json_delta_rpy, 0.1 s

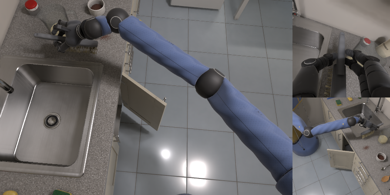R 1183 -54 1034, 70 41 -58, 66 -69 31, 17, tips 0 -22 176, 15 20 177, -15 14 178. Camera 460 68 1859, 27 -27 -92, -65 -76 3

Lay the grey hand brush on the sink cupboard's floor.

{"arm": {"position": {"x": -10.7, "y": -4.3, "z": 0.2}, "rotation": {"roll": -0.1, "pitch": 0.2, "yaw": 0.2}, "grip": 0.02}}
